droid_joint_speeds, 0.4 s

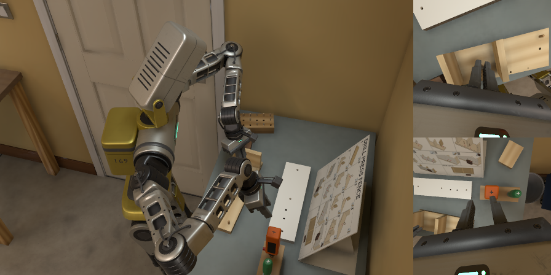R joints 126 68 -106 131 -91 83 62, 397 -250 317, 42 0 -91, 0 -100 0, 31. L joints 92 40 -105 134 -112 71 50, 331 83 153, 22 -16 -96, -74 -67 -6, 6. Torso joints 472. Base. Camera 302 -1019 1445, -6 69 -73, 100 4 -5

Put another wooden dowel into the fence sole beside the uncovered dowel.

[0.01, 0.00, 0.01, -0.01, 0.02, 0.01, -0.01, 0.71, -0.08, -0.78, 0.03, 0.06, -0.17, 0.12, 0.55, 1.00, -0.007, 0.000, 0.000, 0.000]
